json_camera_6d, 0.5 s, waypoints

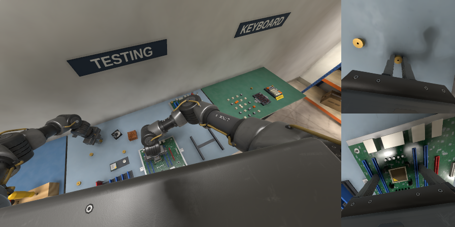R -90 283 743, 0 55 84, 91 -34 23, 109. L -510 197 822, 0 54 84, 11 -83 54, 20. Base. Camera 814, 0 -55 -84
{"right": {"position": [-0.090, 0.283, 0.743], "rotation": [-0.412, -0.763, 0.498, 0.911, -0.344, 0.226], "gripper": 0.109}, "left": {"position": [-0.510, 0.197, 0.822], "rotation": [-0.994, -0.087, 0.061, 0.106, -0.834, 0.541], "gripper": 0.020}, "base": [0.000, 0.000, 0.000]}

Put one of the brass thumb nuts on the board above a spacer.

{"right": {"position": [-0.088, 0.277, 0.734], "rotation": [-0.411, -0.765, 0.495, 0.912, -0.346, 0.222], "gripper": 0.108}, "left": {"position": [-0.507, 0.194, 0.816], "rotation": [-0.994, -0.087, 0.061, 0.106, -0.834, 0.541], "gripper": 0.000}, "base": [0.000, 0.000, 0.001]}
